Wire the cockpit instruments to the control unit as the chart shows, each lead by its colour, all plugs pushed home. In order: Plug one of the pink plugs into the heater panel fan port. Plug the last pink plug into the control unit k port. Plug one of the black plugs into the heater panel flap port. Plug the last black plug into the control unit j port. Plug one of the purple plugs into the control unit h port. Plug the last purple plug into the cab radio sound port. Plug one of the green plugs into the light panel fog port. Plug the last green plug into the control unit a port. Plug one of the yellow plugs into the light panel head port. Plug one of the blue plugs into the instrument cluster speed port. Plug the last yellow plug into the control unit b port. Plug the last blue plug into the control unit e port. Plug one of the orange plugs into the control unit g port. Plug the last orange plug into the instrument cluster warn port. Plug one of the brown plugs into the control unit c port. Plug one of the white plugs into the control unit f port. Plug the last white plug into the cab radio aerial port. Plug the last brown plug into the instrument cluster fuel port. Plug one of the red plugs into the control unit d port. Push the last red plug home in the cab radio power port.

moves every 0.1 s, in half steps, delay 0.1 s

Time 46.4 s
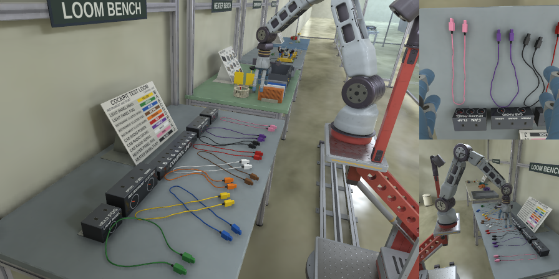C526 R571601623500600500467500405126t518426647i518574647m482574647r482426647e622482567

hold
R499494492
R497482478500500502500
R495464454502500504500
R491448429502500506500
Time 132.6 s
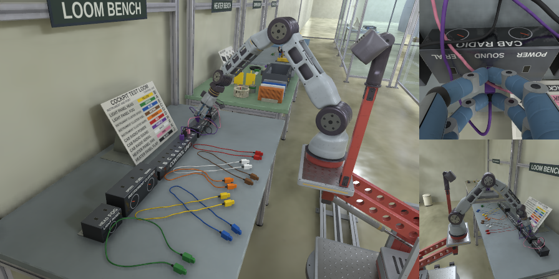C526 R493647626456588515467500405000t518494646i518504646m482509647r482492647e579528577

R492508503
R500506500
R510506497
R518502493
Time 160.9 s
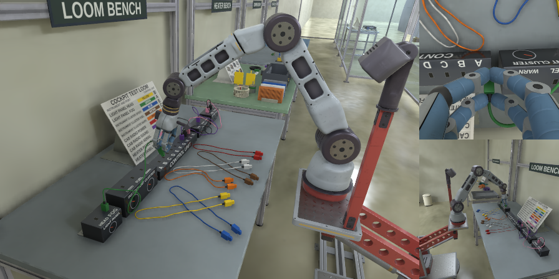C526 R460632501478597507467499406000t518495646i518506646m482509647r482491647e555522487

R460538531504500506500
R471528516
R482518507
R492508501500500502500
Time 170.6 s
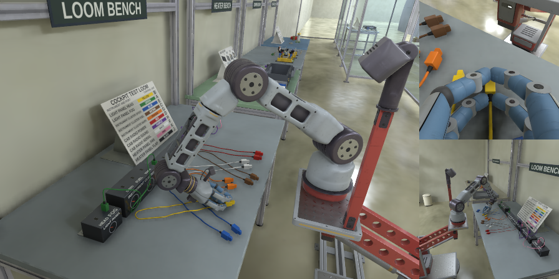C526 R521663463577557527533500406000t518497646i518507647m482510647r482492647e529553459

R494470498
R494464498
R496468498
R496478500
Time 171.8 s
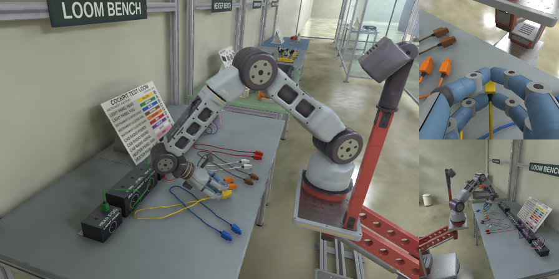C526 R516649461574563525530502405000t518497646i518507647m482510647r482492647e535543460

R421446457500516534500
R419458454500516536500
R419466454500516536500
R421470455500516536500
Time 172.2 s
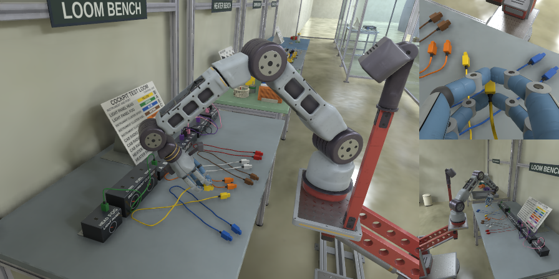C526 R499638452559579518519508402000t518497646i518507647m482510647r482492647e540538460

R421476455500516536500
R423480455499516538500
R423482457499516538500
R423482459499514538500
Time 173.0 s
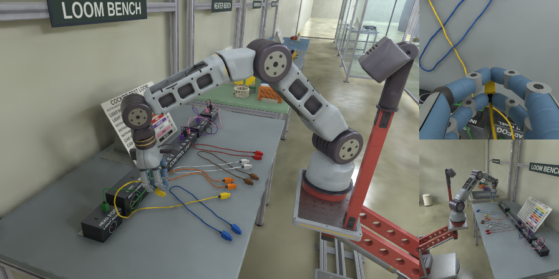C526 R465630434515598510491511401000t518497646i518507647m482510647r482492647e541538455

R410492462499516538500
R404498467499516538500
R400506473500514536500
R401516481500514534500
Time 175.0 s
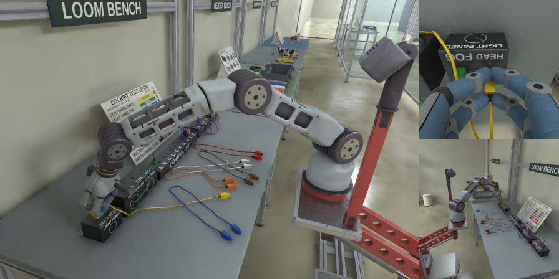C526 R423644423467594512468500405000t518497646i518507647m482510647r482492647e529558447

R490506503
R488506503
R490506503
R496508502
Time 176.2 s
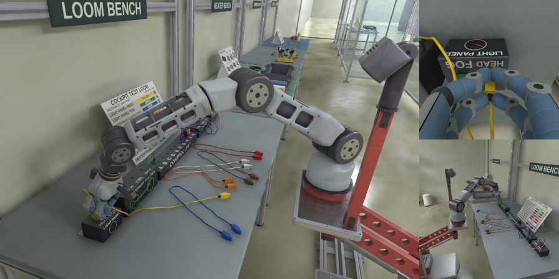C526 R425646423467594512468500405000t518497646i518507647m482510647r482492647e530557447

hold
hold
R502510498
R502514498
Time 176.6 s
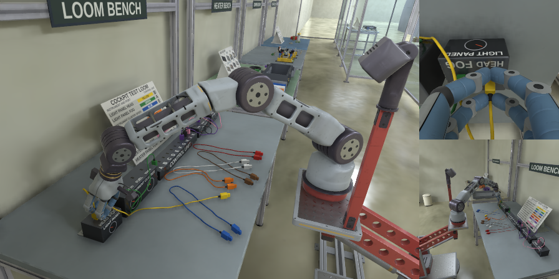C526 R425646423466593512468500405000t518497646i518507647m482510647r482492647e530556447

R502520500
R502526500
R502528500
R502524498
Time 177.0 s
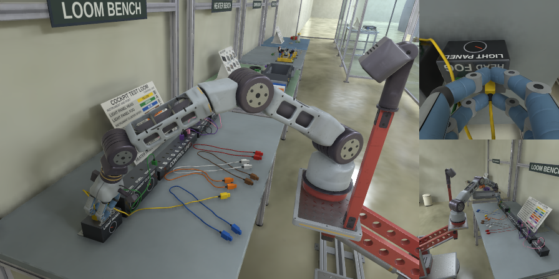C526 R425648423466593512468500405000t518497646i518507647m482510646r482492647e530557447

hold
hold
R502508500
R500496500
R500494500t500507496i500488494m500488494r500512494
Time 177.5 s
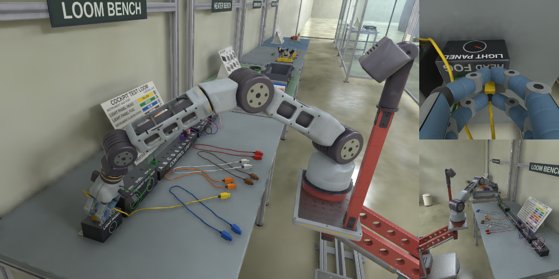C526 R425648423465593512468500405000t518497646i518507647m482510646r482492647e530557446

R500492500t500497499i500499498m500497498r500502498
Rt500490500i500506500m500504500r500495500
Rt500491500i500507500m500504500r500494500
Ri500506501m500505501r500494500
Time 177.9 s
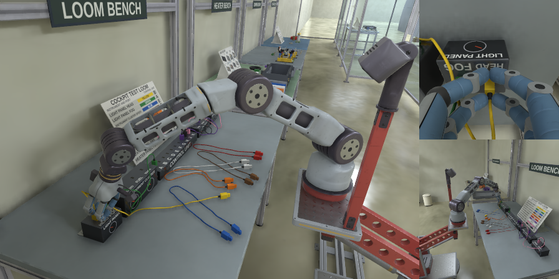C526 R425647423467594512468500405000t518492646i518508646m482511646r482491646e530557447

Rm500502500r500497500
hold
R500500500
R502498500
R508486499
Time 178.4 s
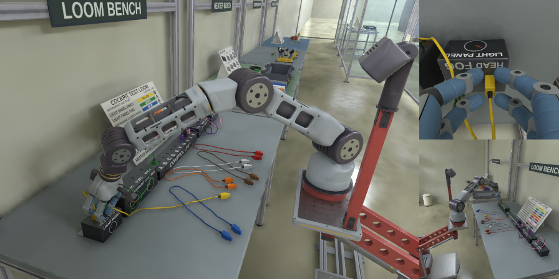C526 R425646423467594512468500405011t518486646i518514647m482514646r482486647e530557447

R518470495500502498500
R537448490495504490500
R553434488487506481500t500498500i500502500m500502500r500498500
R567432490484510475500t500494500i500506500m500506500r500495500
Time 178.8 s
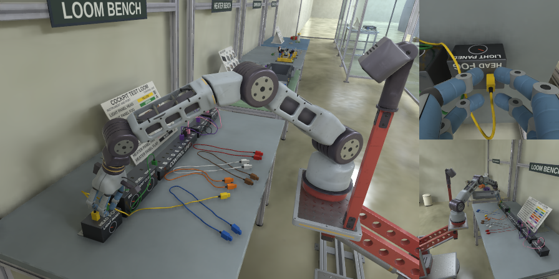C526 R431639421471595510466499406012t518486646i518514647m482514646r482486647e533552447

R577444493482512471500t500491500i500509500m500509500r500492500
R582458498480512469500t500489500i500511500m500511500r500489500
R582474502478510468500t500490500i500510500m500510500r500489500
R582488505478510466500i500507500r500493500
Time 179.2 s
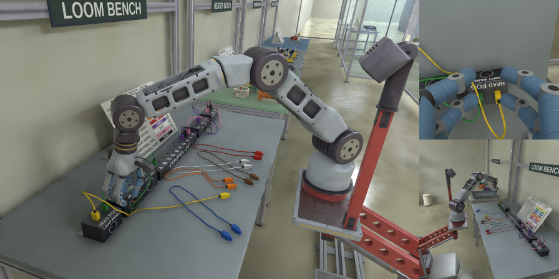C526 R447628420490600498458494409032t518475646i518524647m482524646r482476647e539542451

R582498507480512467500
R580508507480512467500
R578512507480512469500
R576518509478512468500
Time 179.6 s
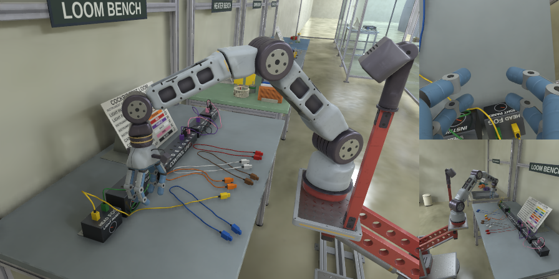C526 R465628420512598484449492414042t518471646i518529647m482529646r482471647e543536456

R576518509478512466500
R576524509480510467500
R576524509480510469500
R576528509480512469500
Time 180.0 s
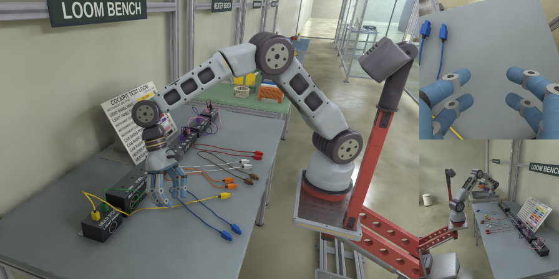C526 R481632422531590469441492420042t518471646i518529647m482529646r482471647e544534461

R575530513480512469500
R579534511480512469500
R581536513480512469500
R583540514480510469500
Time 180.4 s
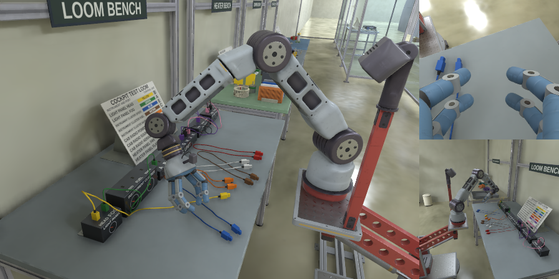C526 R498638423545576453432495426042t518471646i518529647m482529646r482471647e543533466

R583544516482510471500
R571544515486508477500
R553542514489506483500
R534532508493502489500
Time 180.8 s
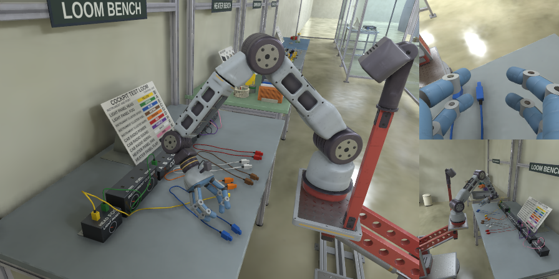C526 R514646426554560441427499432042t518471646i518529647m482529646r482471647e540535470

R520522507
R508512505500500500500
hold
R500500500
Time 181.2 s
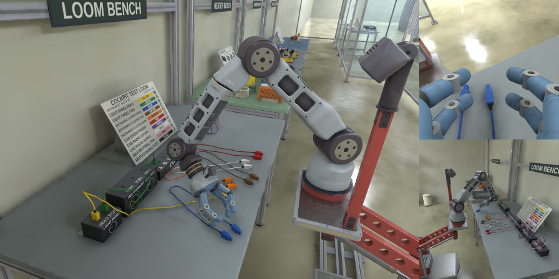C526 R517651427555557440427500432042t518471646i518529647m482529646r482471647e538538471

hold
R500502500t500501500i500498500m500499500r500502500
R498516500500494500500t500505500i500495500m500495500r500505500
R496532500500488500500t500508500i500491500m500492500r500509500
R496548500500484500500t500510500i500489500m500490500r500511500
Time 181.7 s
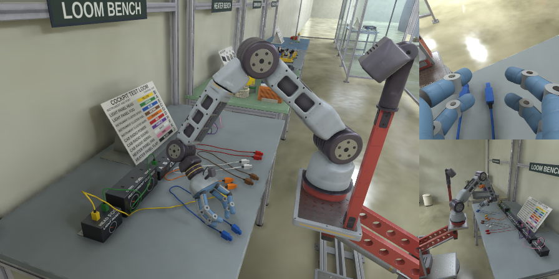C526 R517653427557557441428500430036t518474646i518526647m482526646r482474647e537539470

R498556500500484500500t500505500i500495500m500496500r500505500
R500550498t500505500i500495500m500496500r500505500
R502532496502496500500t500501500i500497499r500503499
R504514496t500505498i500491497m500492497r500508497
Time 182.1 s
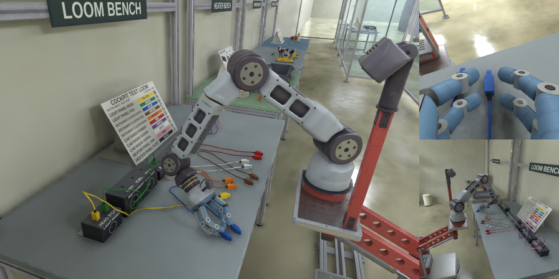C526 R517663427562557446435500424020t518482646i518518647m482519646r482482647e531547468

R504506496500500500500t500502500i500498500m500498500r500502500
R504500498t500503501i500497501m500497501r500503501
Rt500502501i500498501
Rt500504501i500496501m500497501r500503501
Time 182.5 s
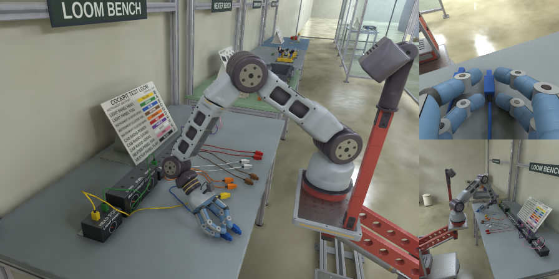C526 R518664426562557447435500424012t518485647i518513646m482515646r482487646e530548467

Rt500505500i500495500m500495500r500505500
Rt500505500i500495500m500495500r500505500
Rt500506500i500494500m500494500r500506500
Rt500505500m500497500r500501500
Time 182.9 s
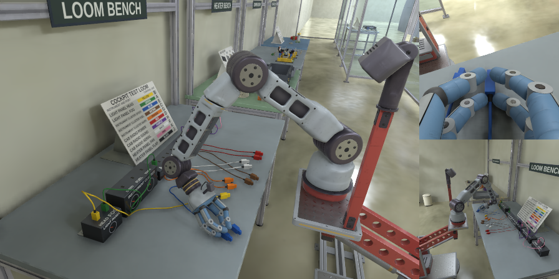C526 R518664426562557447435500424001t518491647i518508647m482511647r482491647e530548467

Rt500502499i500497499m500495498r500505498
Rt500508496i500489494m500487494r500513494
R500498500t500512494i500483491m500481491r500519491
R498490500t500512494i500483491m500480491r500520491
R498480502
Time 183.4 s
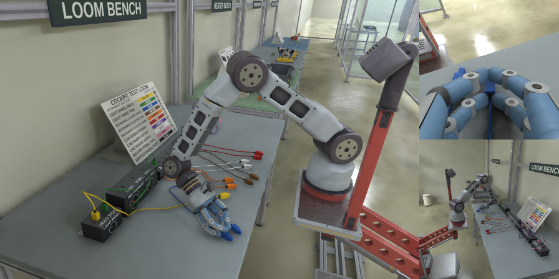C526 R518663426562557447435500424000t518494646i518505646m482510647r482492647e530548467

R496470504
R496464504
R496468504
R498480502
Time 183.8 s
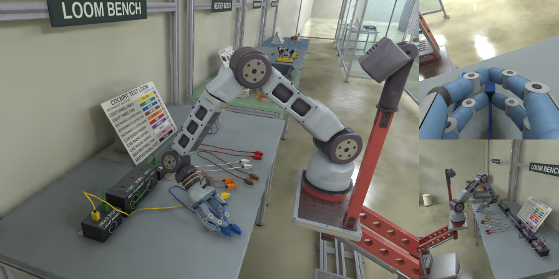C526 R517658427562557447435500424000t518495646i518505646m482510647r482492647e533545468

R498490502
hold
hold
hold
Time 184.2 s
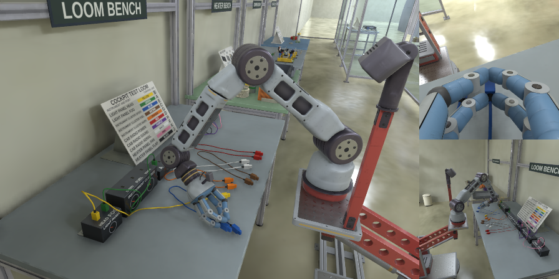C526 R517655427562557447435500424000t518495646i518505646m482510647r482492647e534543468

R494484502502498504500
R486464503505496510500
R467440510511494519500
R447428518516492527500
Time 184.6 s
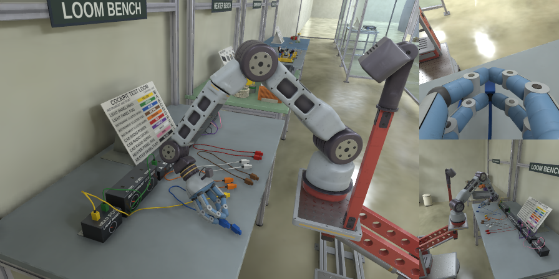C526 R515650428560562449436499423000t518495646i518505646m482510647r482492647e536540468

R432426524518492531500
R426436525518492533500
R424448527520490533500
R424454527520490533500
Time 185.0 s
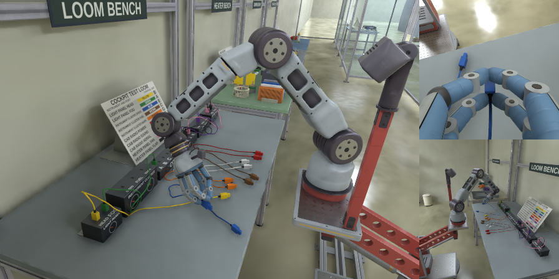C526 R500637433547579461442495419000t518495646i518505646m482510647r482492647e545531469

R424462525520490533500
R426464525520490533500
R426468523520490533500
R426470525520490535500
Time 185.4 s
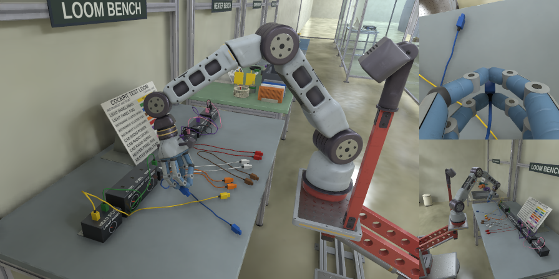C526 R484629439529593477449494414000t518495646i518505646m482510647r482492647e549528468

R424472525520490535500
R422474527520490535500
R420480529520492533500
R418482529520492533500
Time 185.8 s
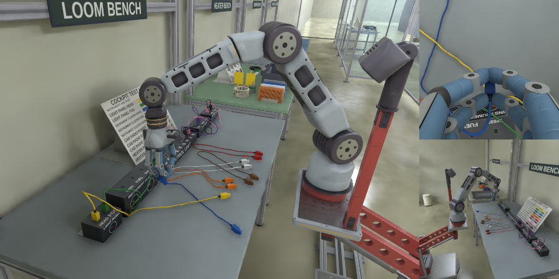C526 R467624445506599491457495410000t518495646i518505646m482510647r482492647e550527467

R414490530520490535500
R410500532520490535500
R410514532518490533500
R414526530516492529500
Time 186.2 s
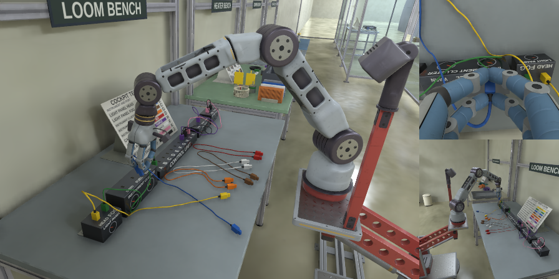C526 R448622452483598504464498407000t518495646i518505646m482510647r482492647e548529466

R428532525513494521500
R445536518507498513500
R465530512504500506500
R479520509502500504500
